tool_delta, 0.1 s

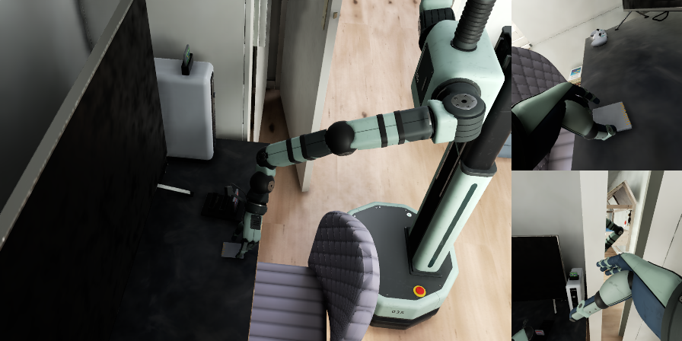R 245 565 1287, -51 60 -61, -83 -18 52, 81, tips 13 -10 103, 18 89 104, 3 90 105, -11 90 102. L -16 1207 795, -45 89 -11, -22 1 98, 32, tips 13 -9 105, 13 -70 106, 5 -37 59, -9 -34 53. Camera 1234, 2 74 67, 100 -3 0

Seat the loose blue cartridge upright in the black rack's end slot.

R500499500500500500500 L506499488500500500509t500507500i499493500m500500502r500500500
